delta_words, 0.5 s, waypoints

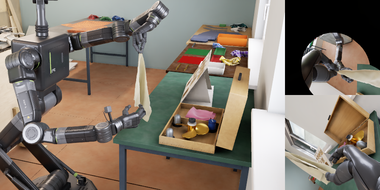R -26 599 1392, 13 -15 98, 99 0 -13, 35, tips 15 22 125, 23 72 125, 6 72 125, -10 40 66, -21 39 60. L -3 354 1512, 6 94 -34, 93 7 36, 0, tips 15 -43 125, 26 -49 125, 8 -50 126, -10 -43 56, -22 -42 51. Base. Camera 1556, 1 36 93, 100 -2 0

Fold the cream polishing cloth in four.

R left 12 up 6 away 6 tipaway 2 cw 9 close 1t500500500m500500500r500500500l500501499 L near 1t502481492i495510495m497509494r500500500l501501501 B500500500
